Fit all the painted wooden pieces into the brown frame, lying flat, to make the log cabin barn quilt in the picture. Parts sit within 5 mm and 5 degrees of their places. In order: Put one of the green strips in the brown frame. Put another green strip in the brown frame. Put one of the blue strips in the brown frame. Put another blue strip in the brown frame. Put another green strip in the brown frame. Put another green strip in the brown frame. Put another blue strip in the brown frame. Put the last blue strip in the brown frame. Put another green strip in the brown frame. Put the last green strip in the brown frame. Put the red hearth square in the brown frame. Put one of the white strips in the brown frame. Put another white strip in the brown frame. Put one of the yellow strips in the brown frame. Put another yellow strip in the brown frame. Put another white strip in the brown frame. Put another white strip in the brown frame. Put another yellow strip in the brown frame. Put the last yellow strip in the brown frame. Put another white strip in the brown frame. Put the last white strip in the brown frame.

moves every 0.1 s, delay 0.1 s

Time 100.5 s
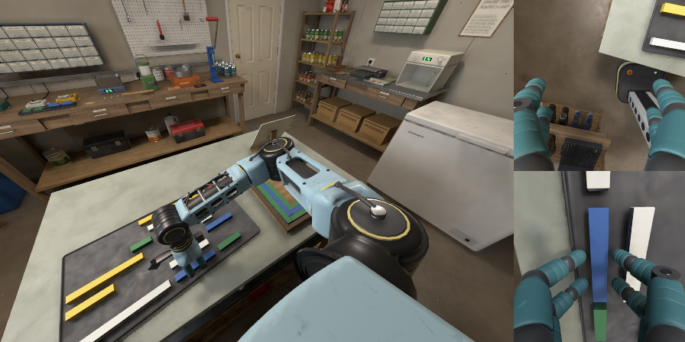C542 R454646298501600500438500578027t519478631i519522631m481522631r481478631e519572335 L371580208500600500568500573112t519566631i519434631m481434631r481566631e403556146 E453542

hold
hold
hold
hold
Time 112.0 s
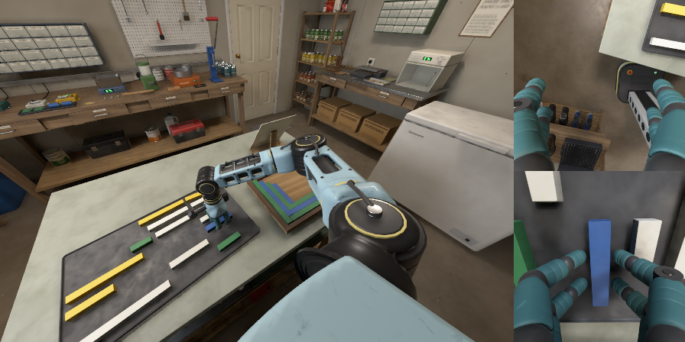C542 R467649337500600500438500578027t519478631i519522631m481522631r481478631e540571339 L371580208500600500568500573112t519566631i519434631m481434631r481566631e403556146 E453542

Rt500504500m500496500
Rt500504500i500496500m500496500r500504500
Ri500496500m500501500
Rt500501500i500499500m500499500r500501500
Rt500504498i500493497m500491497r500508497
Rt500509496i500485494m500483494r500515494
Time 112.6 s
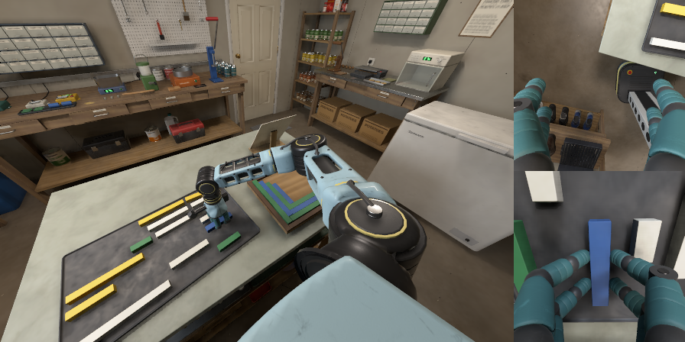C542 R467649338500600500438500578019t519483631i519519631m481519631r481483631e540571339 L371580208500600500568500573112t519566631i519434631m481434631r481566631e403556146 E453542

Rt500512495i500481492m500479492r500519492
Rm500481492
R501492500
R501479500
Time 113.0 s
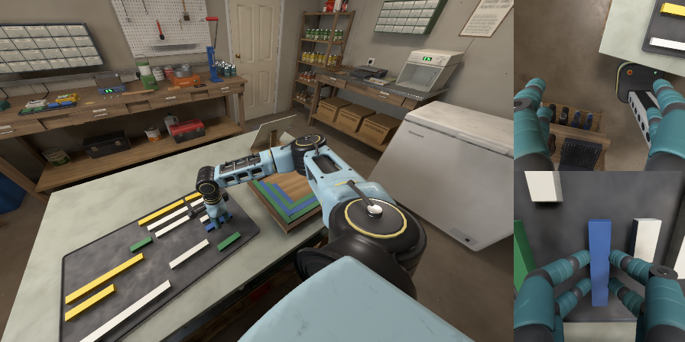C542 R467649337500600500438500578016t519484630i519517630m481517631r481484631e540571339 L371580208500600500568500573112t519566631i519434631m481434631r481566631e403556146 E453542

R507466502
R518460506
R534465513500501500500
R550477521500502500500
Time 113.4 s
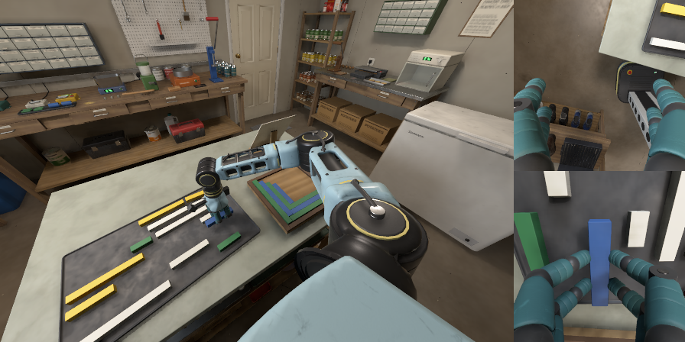C542 R470639339500600500438500578016t519484630i519517630m481517631r481484631e543568339 L371580208500600500568500573112t519566631i519434631m481434631r481566631e403556146 E453542

R561488526500503500500
R568496528
R570499528499503499500
R570499528
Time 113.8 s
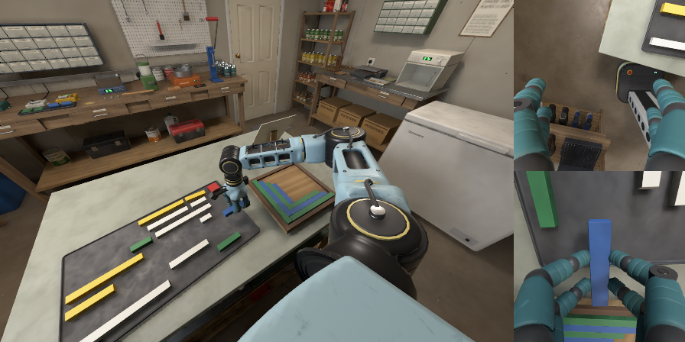C542 R487635346499600501440499580016t519484630i519517630m481517631r481484631e559564337 L371580208500600500568500573112t519566631i519434631m481434631r481566631e403556146 E453542

R570499528500503499500
R570499528500503499500
R570500529
R570500529500503499500
